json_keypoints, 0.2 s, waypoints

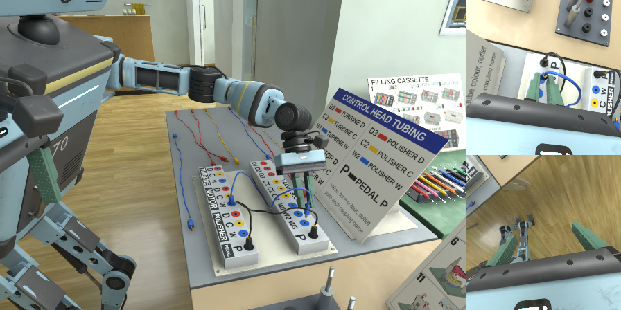R 299 -381 311, 0 0 -100, 0 -100 0, 110. L 677 -21 95, 17 -55 -81, -95 -30 1, 14. Base. Camera 545 -605 525, -6 88 -47, 100 8 1
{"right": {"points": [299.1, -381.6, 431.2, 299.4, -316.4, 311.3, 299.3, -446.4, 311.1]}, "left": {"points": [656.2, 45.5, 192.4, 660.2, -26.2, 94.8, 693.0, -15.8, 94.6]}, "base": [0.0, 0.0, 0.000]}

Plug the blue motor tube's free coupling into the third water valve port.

{"right": {"points": [299.0, -381.7, 430.9, 299.2, -316.5, 311.0, 299.1, -446.5, 310.8]}, "left": {"points": [655.7, 45.1, 180.6, 667.1, -24.1, 82.7, 686.1, -18.0, 82.7]}, "base": [-0.1, 0.2, 0.000]}
